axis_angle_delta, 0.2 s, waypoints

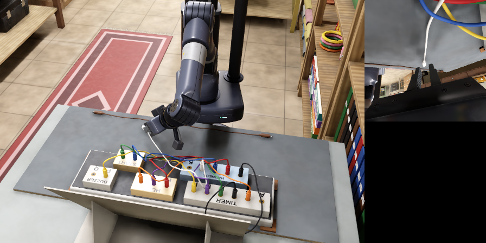R 478 -190 175, -52 -48 -70, 68 -73 -1, 22. Base. Camera 1468 -109 1022, -77 2 -64, 2 100 1

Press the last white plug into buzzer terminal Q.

position: -2.0 -1.8 -2.6; rotation: -0.20 -0.90 0.38 0.2
base: 0.0 0.0 0.0
